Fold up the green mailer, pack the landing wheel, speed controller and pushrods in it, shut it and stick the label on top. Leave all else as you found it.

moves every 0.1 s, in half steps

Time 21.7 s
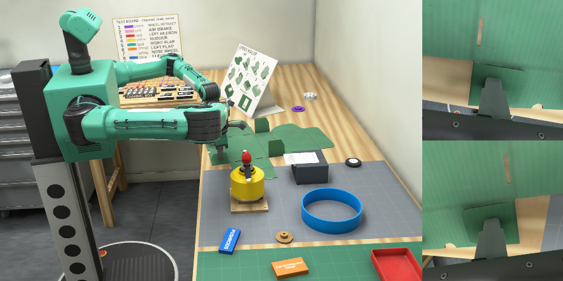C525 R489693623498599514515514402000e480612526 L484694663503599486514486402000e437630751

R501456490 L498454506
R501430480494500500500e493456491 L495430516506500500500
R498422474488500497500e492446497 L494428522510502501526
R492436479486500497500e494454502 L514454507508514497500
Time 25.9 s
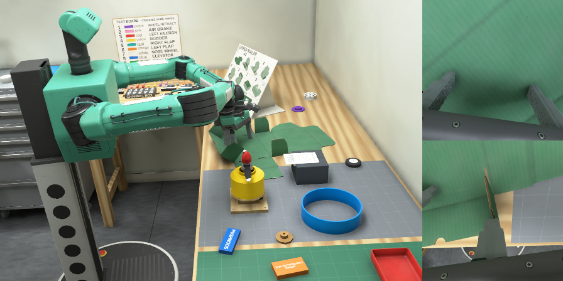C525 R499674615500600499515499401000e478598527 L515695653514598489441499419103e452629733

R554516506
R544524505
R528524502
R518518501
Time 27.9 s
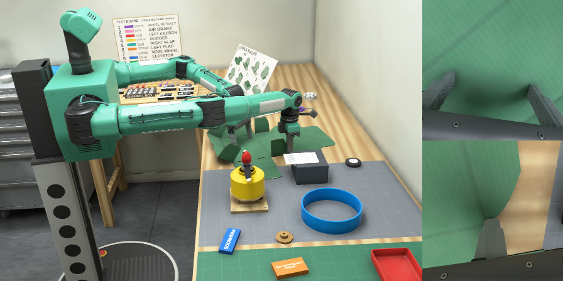C525 R558690625501600499515499401000e484621570 L514695653514598489440499420103e451629733

R470470496500498498500
R466446497503498492500
R456440497503500490500
R446448492503500488500e497444432
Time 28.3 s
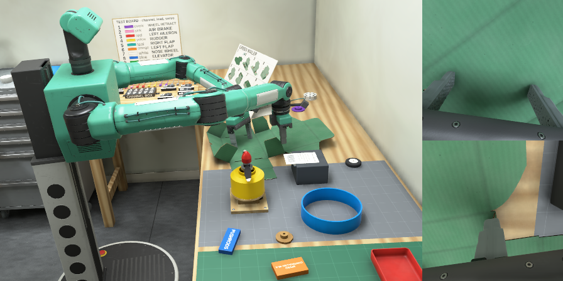C525 R551679624509600501516499401000e485612557 L514695653514598489440499420104e451629733

R438462491503500484500e493450429
R435474489503500482500e491460433
R432488491503500482500
R437502489503500484500
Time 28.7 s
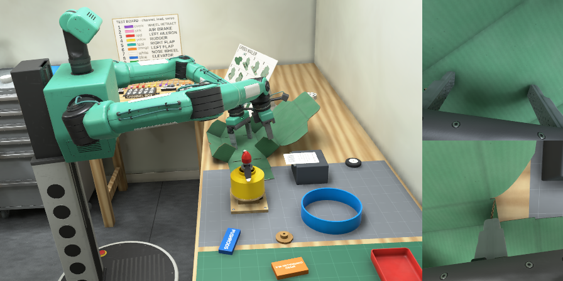C525 R538673622525597503515500401000e482601541 L514695653513598489440499420104e451629733

R442512492503498486500
R450520492501498486500
R464526493501500490500
R480526495500500496500
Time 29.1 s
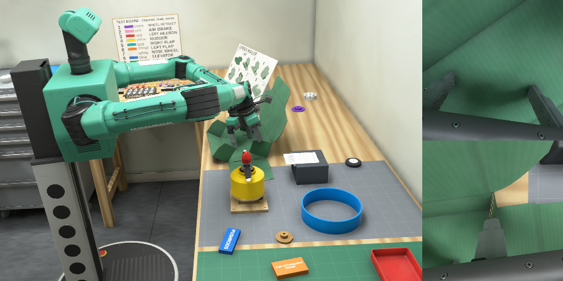C525 R529675621534594505516500401000e480598534 L514695653514598489440499420104e452629733

R492528495
R498530496 L500514500502500500503
R502528494 L486490503504510502503
R504526494 L465460507506524504500
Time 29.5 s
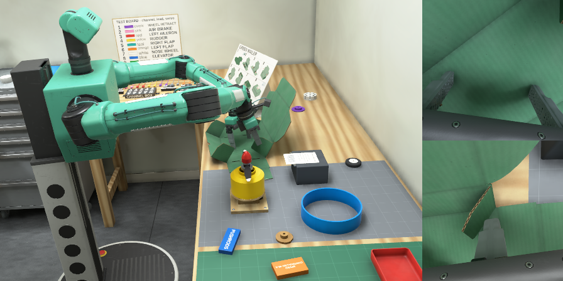C525 R529679620533594505516500401000e480599533 L512693654511599490435500424107e451629733

L455444509506532504500
R492492501500500498500 L451452508506534502500
L451466506508534503500
L456474505508534505503e495480508
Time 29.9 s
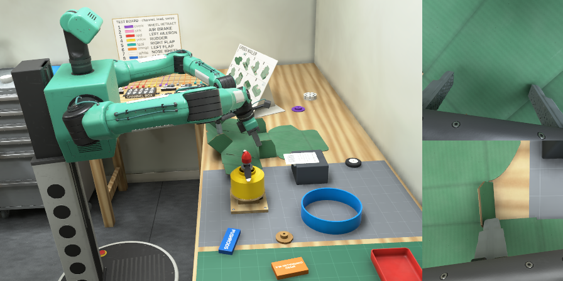C525 R528679621534594505516500401000e481600533 L502684655507599492418501443110e449623738

L458480505506534506500e495478508
L459480507506534504500e493486510
L459482515508534505500e491490513
L460482525508532503500
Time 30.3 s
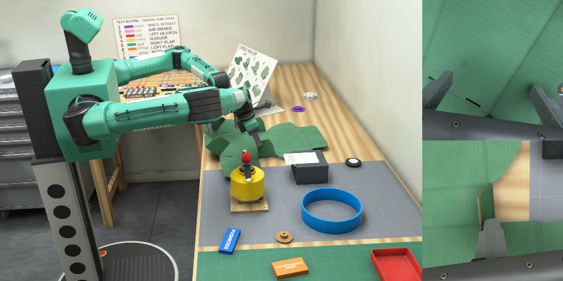C525 R529680621534594505516500401000e481600533 L493680658502600496406501467110e447619741

L469490544506528502500
L481498561506524502500
L488504555504518502500
L491502535502510502500
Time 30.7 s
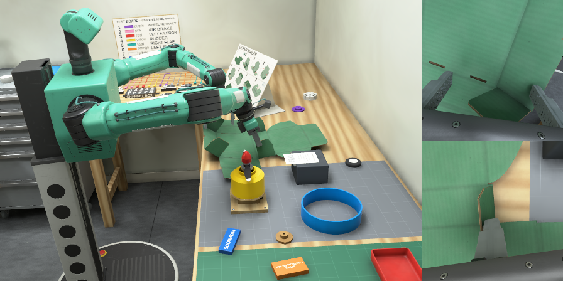C525 R528679621534594505516500401000e481600533 L490679669500600499401500483110e441618748

L495500518502506500500
hold
hold
hold
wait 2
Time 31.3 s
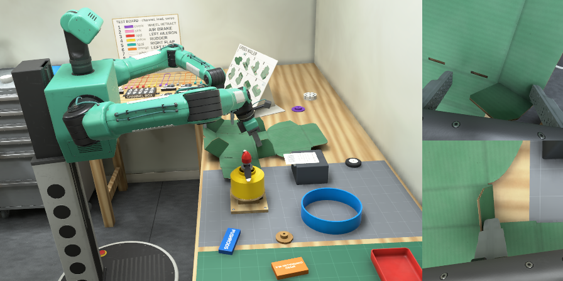C525 R529679621534594505516500401000e481600533 L489680671500600500401500485110e439618750

hold
R496498498
hold
hold
R492482493500512506500 L509486481496490500500
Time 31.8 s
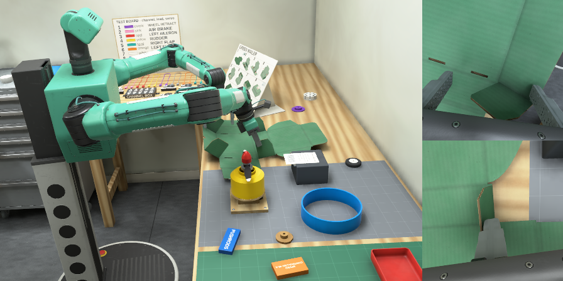C525 R528679621534594505516500401000e481600533 L489680671500600500401500485110e439618750

R489464489499522512500 L521476465490480497497
R499462490499514514500 L525484464490474497500e519498481
R508466497499504514500 L524500472492472497500e517504481
R512468499499502514500 L526510476494470496500e515510483
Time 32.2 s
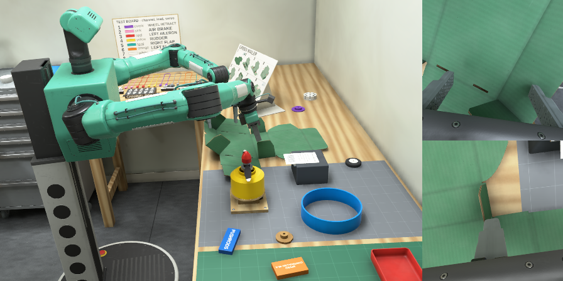C525 R528672619525597501506500400000e480597534 L495677664502600494406500467107e443618746

R514472501499500514500 L526514478494470496500e515510483
R518472501499500514500 L526514478492470497500
R522476502499500514500 L524514478492468497497
R528484506499500512500 L524522476494468496500
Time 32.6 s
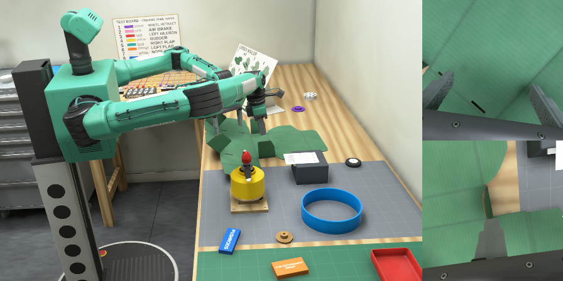C525 R533666619514599500505500400000e481597538 L501681659506599490416500445104e446620742

R531490508499500512500 L526532476496470496500
R533494510499500512500 L526542474494470496500
R533498510499500510500 L526548476494472496500
R527498508499500508500 L515544483498482496500
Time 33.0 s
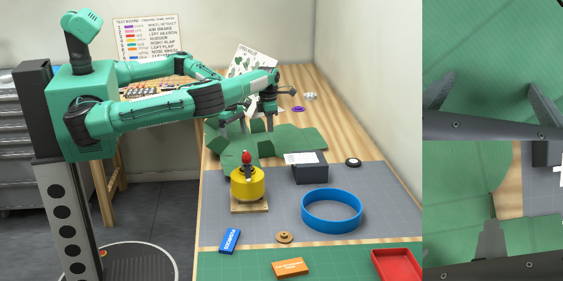C525 R541665622505600500505499400000e483600547 L507690654511599488431499427104e449626737

R522496506500500506500 L502534494500494498500
R516496505500500504500 L496528500
R510498505500500502500 L498522500
R506500500500500502500 L498520500
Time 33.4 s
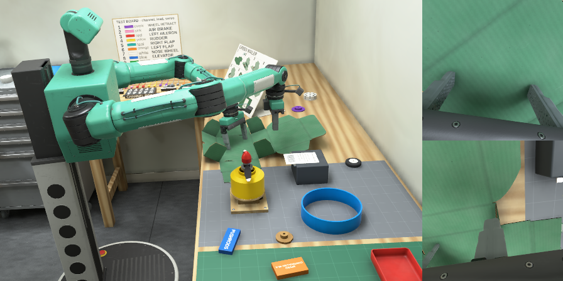C525 R545665623501600499506499400000e484602552 L508695653513598488433499425104e449629736

hold
hold
hold
R500498500
hold
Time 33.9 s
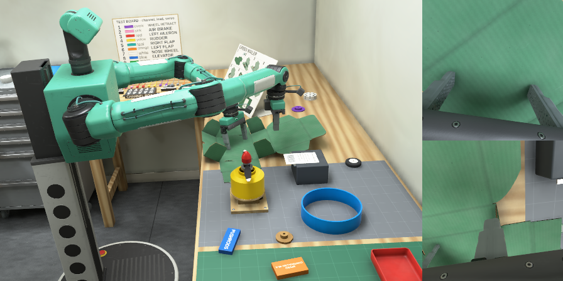C525 R545665623500600499506499400000e484603553 L508695653513598488433499425104e449629736

R504520496
R511556493e503528508
R511580493e505538512
R504578496
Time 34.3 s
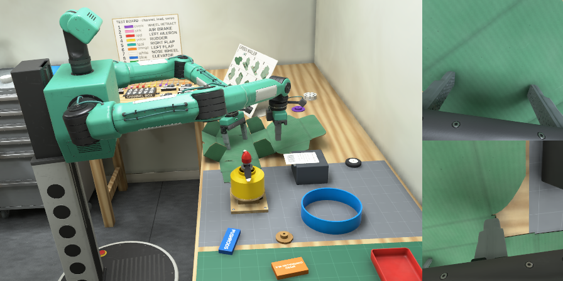C525 R547678622500600499506499400000e484608554 L508695653512599488433499425104e449629736

R492556497
R482522497
R472492496500500494500
R462468497501500484500
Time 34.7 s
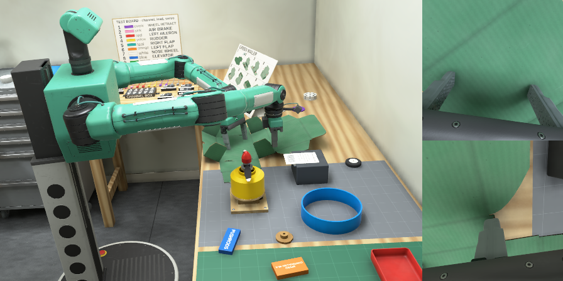C525 R543681622504600500506499400000e484609551 L508695653512599488433499425104e449629736

R454460497502500478500
R444466496502500478500
R440478498501500480500
R438490497501500480500
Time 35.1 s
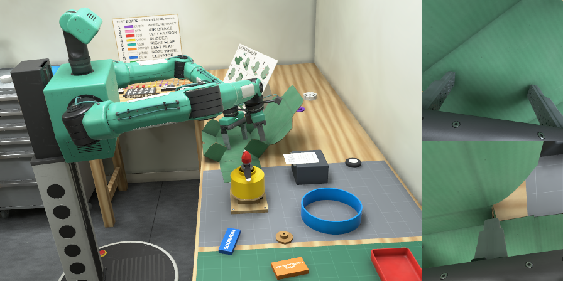C525 R530674621521598501505500400000e482599539 L508695653512598488433499425104e449629736

R442502496499500480500
R448508496499500482500
R460514497501500488500
R476518498500500494500
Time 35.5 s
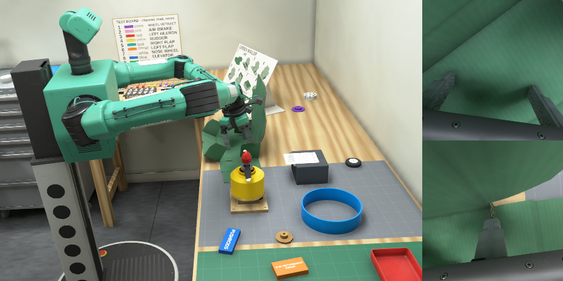C525 R520676621534594502506500400000e480595534 L508695653513598488433499425104e450629736

R488518499500500496500
R496520500
R502518498
hold
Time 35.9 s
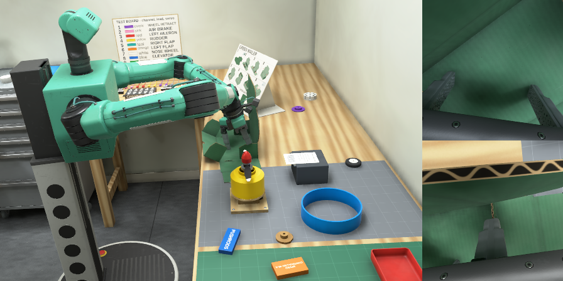C525 R518677621535594502506500400000e480596534 L508695653513598488433499425104e449629736

R506516496
hold
hold
R512514503 L502520504502498500500
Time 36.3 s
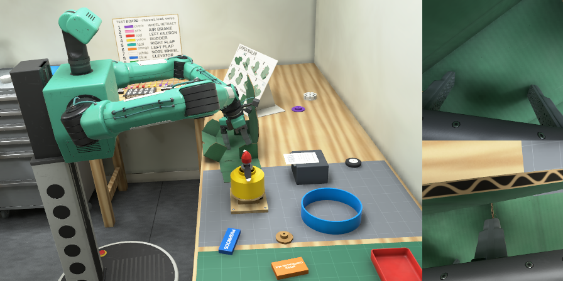C525 R518677621535594502506500400000e480596533 L508695653513598488433499425104e449629736

R515514509498498500500 L507520511
R525516516498494500500 L515520519502494500500
R533516520498492500500 L522520528502490500500
R538518525498492500500 L526520532502490500500e496500506
